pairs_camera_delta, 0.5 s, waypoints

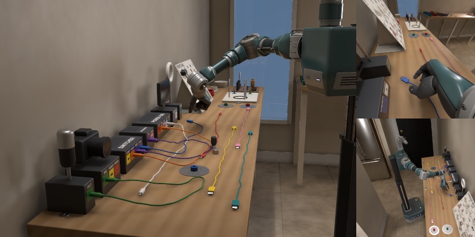R 75 -42 1846, -37 75 55, 69 -17 70, 11, tips 15 28 125, 16 66 126, 7 44 74, -10 40 66, -21 39 60. Base. Camera 454, -2 -97 -23

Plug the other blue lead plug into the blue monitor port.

position x=+5 y=+16 z=+19 rotation rx=-0.2 ry=+10.9 rz=+1.7 grip=+1 thumb thumb_x=+0 thumb_y=-1 thumb_z=+0 index index_x=+0 index_y=+0 index_z=+0 middle middle_x=+0 middle_y=+0 middle_z=+0 ring ring_x=+0 ring_y=-1 ring_z=-1 little little_x=+0 little_y=+0 little_z=+0 | base forward=+0 left=+0 turn_left=+0.0
